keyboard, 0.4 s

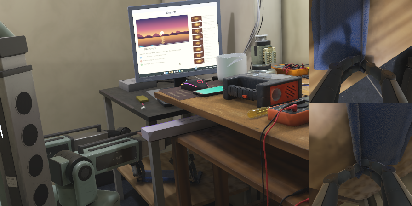R 111 786 1627, 27 96 10, 25 -17 95, 0, tips 0 -8 142, 12 8 144, -12 9 145. L -148 783 1696, 25 97 -1, -25 6 -97, 0, tips 0 10 146, 12 -6 147, -12 -7 144. Camera 1033, -2 23 97, 100 10 0

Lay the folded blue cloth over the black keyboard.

R> a11 r45 s4 thumb 0 -9 5 index 0 7 3 middle 0 8 4 L> a11 r44 s4
